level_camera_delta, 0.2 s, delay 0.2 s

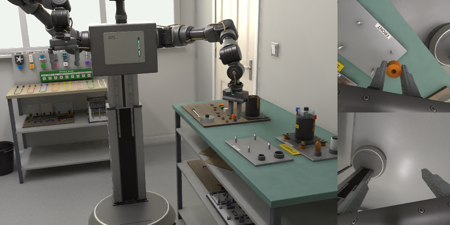R -479 273 1774, 0 100 0, -74 0 -68, 110. L 289 523 1729, 0 100 1, -74 -1 67, 28. Base. Camera 666, -1 28 96, 100 3 0

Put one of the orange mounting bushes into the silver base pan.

R499500500 L571551511499519500497 B500500500
